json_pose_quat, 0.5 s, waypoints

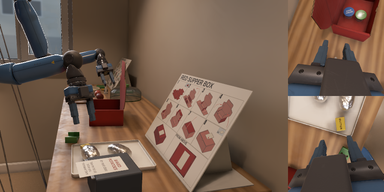R 444 -328 99, 21 -30 -93, -83 -56 -1, 54. L 536 224 157, 28 -65 -70, -96 -20 -20, 40. Base. Camera 527 -1199 359, 15 97 -19, 99 -14 4
{"right": {"position": [0.444, -0.328, 0.099], "rotation": [0.086, 0.867, -0.462, 0.167], "gripper": 0.054}, "left": {"position": [0.536, 0.224, 0.157], "rotation": [0.164, 0.691, -0.611, 0.351], "gripper": 0.040}, "base": [0.000, 0.000, 0.000]}

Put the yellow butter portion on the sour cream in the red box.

{"right": {"position": [0.443, -0.354, 0.095], "rotation": [0.099, 0.847, -0.497, 0.164], "gripper": 0.051}, "left": {"position": [0.536, 0.225, 0.157]}}
